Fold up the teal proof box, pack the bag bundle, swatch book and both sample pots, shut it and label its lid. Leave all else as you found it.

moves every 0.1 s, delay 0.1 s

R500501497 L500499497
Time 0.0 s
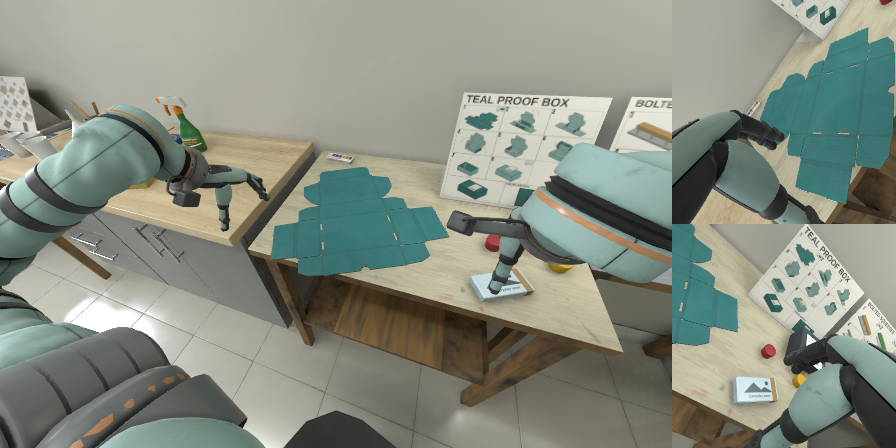C545 R556570304500600500556500583081t513490603i518589604m503590605e604508237 L454572340498600501445500417081t513510603i518411604m503410605e382553281 E534537

B501500503
B504500512
B508500523
B512501534
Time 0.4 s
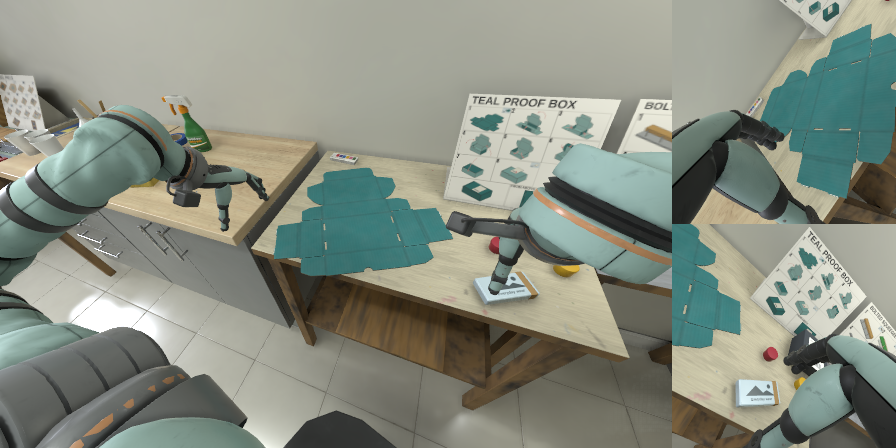C545 R556569304500600500556500583081t513490603i518589604m503590605e605508236 L454572341499600501444500417081t513510603i518411604m503410605e383553283 E534537

B516501545
B519501555
L501499497 B521501562
B523502568
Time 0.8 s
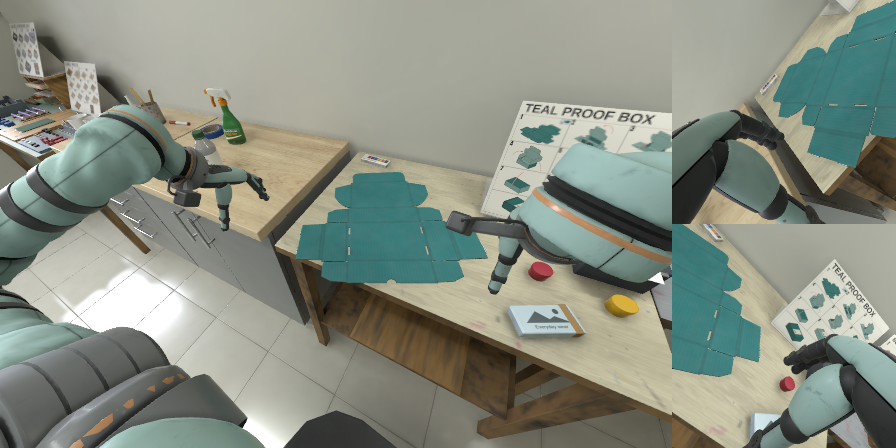C545 R556570304500600500556500583081t513490603i518589604m503590605e604508234 L454572341499600501444500417081t513510603i518411604m503410605e383553283 E534537

B525502573
B525502575
L498505512 B526502576
R498504515 L498507515 B527503576
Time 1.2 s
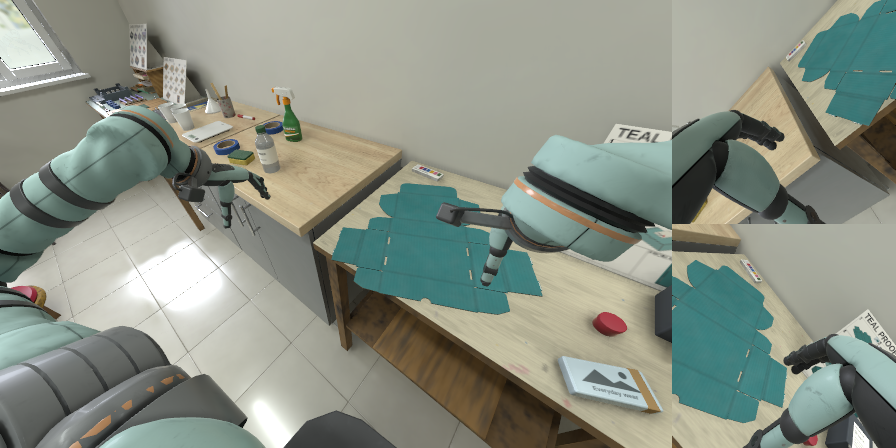C544 R555570311500600500556500583081t513490603i518589604m503590605e600509250 L453571348499600501444500417081t513510603i518411604m503410605e381553293 E534537

B526503573
B524502568
B521501561
B518501554
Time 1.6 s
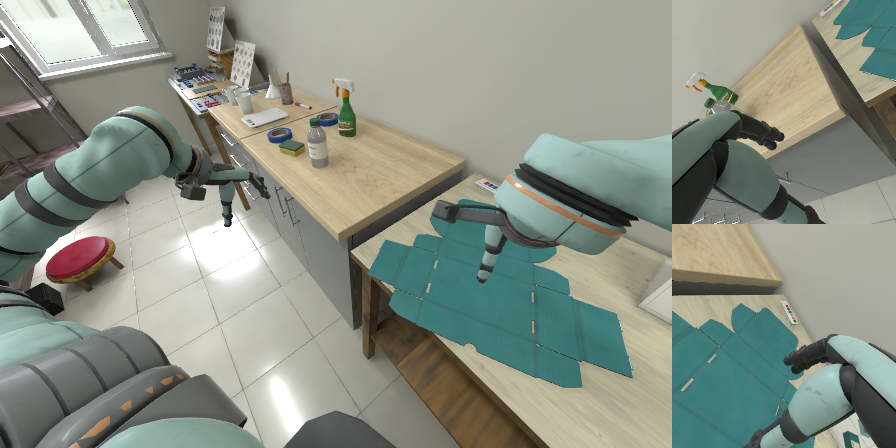C544 R554570310500600500556500583081t513490603i518589604m503590605e600509247 L453572347499600500444500417081t513510603i518411604m503410605e381553289 E534537

B515501544
B512500534
B508500523
L500498498 B504500511
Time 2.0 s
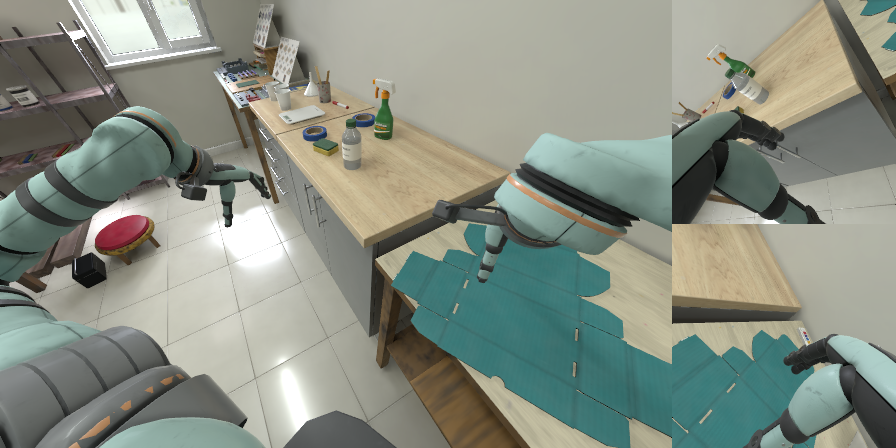C544 R555570310500600500556500583081t513490603i518589604m503590605e600509247 L453572347499600500444500417081t513510603i518411604m503410605e381553289 E534537

hold
hold
hold
hold
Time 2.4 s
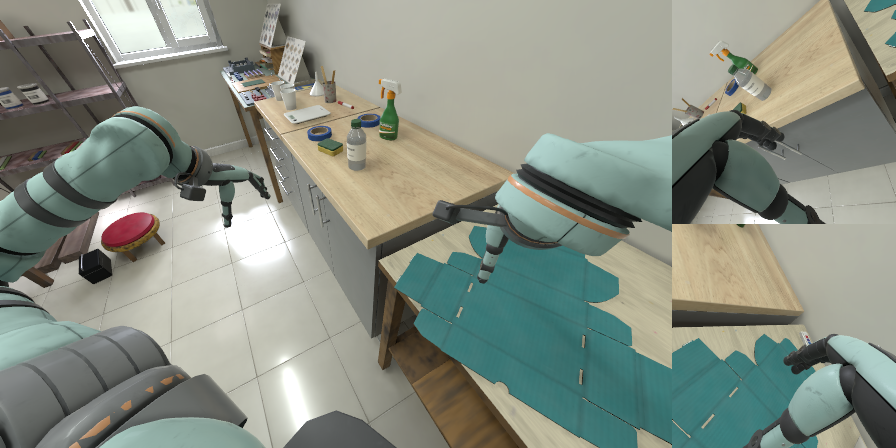C544 R555570311500600500556500583081t513490603i518589604m503590605e601509248 L453572347499600501444500417081t513510603i518411604m503410605e382553290 E534537

hold
hold
hold
hold
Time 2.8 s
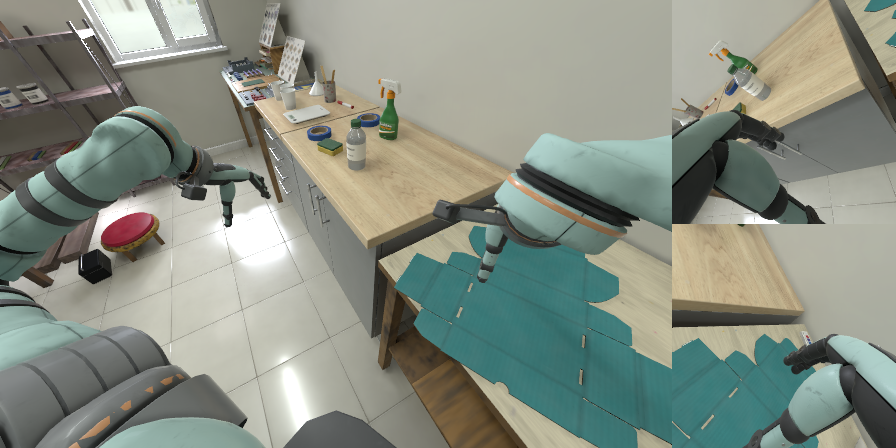C544 R555570311500600500556500583081t513490603i518589604m503590605e600509247 L453572347499600500444500417081t513510603i518411604m503410605e382553290 E534537

E496501
E476507
E445517
E414527
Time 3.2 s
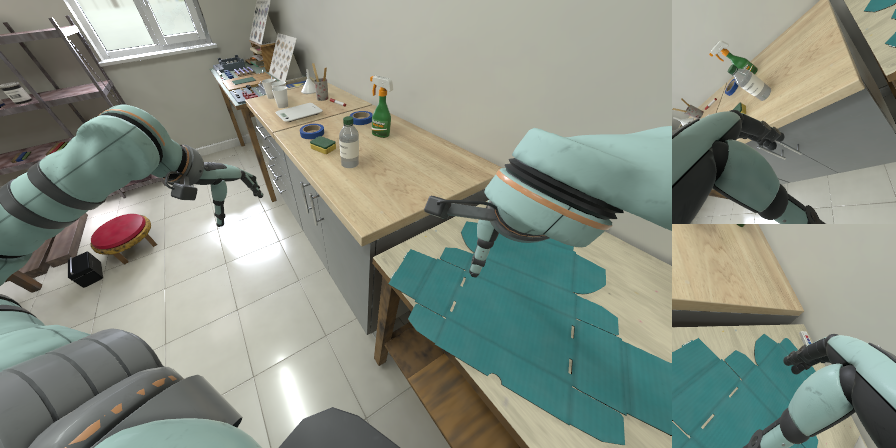C546 R547570315500600500549500587081t513490603i518589604m503590605e599509257 L443572343499600500452500412081t513510603i518411604m503410605e377552279 E529539

E396532
E397532
E418525
E451515
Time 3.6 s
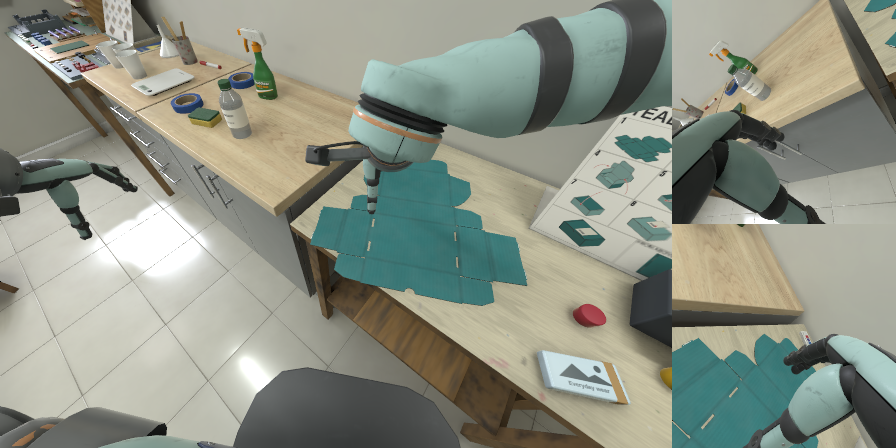C555 R509567328500600500509500600081t513490603i518589604m503590605e580506296 L403569310499600500492500400081t513510603i518411604m503410605e368550226 E505547

hold
hold
hold
hold
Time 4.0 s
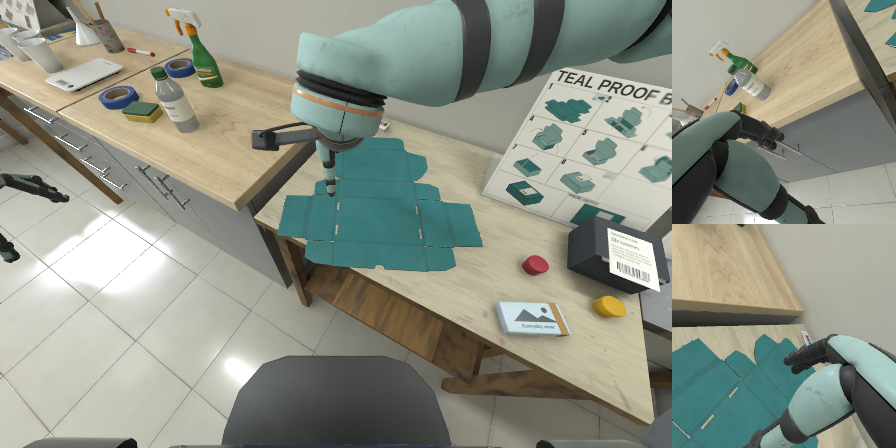C556 R502567329500600500501500600081t513490603i518589604m503590605e575506302 L397569303499600500500500400081t513510603i518411604m503410605e369550216 E500548

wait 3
Li499500500m500508500
Li497500500m500529494
Li496500500m501547476
Li496500500m501543464
Lm503525466
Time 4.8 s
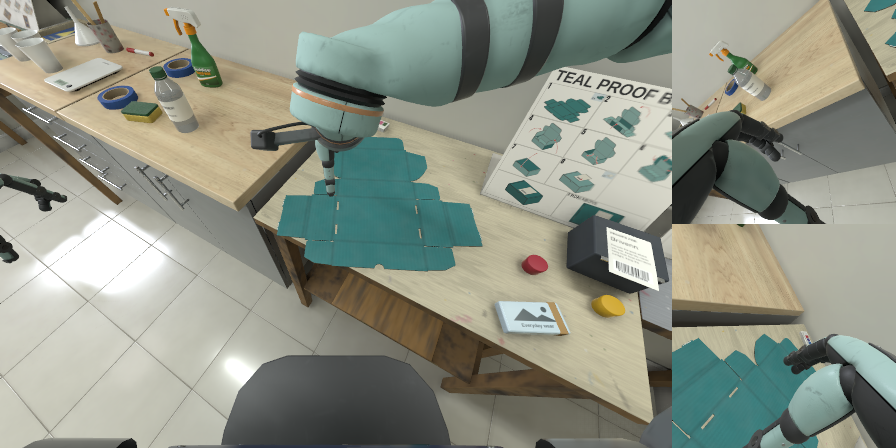C556 R502567329500600500501500600081t513490603i518589604m503590605e575506302 L397569303499600500500500400073t513510603i515411604m503439599e369550216 E500548

hold
hold
Lm500500495
hold
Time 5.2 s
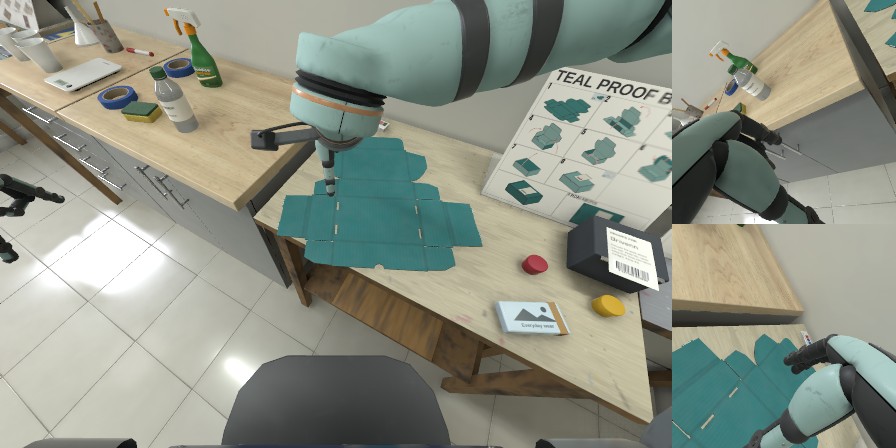C556 R502567329500600500501500600081t513490603i518589604m503590605e575506302 L397569303499600500500500400060t513511603i513412604m505464565e369550216 E500548

Ri499500500m500492500
Ri497500500m500471494
Ri496500500m501453476
Ri496500500m502457464
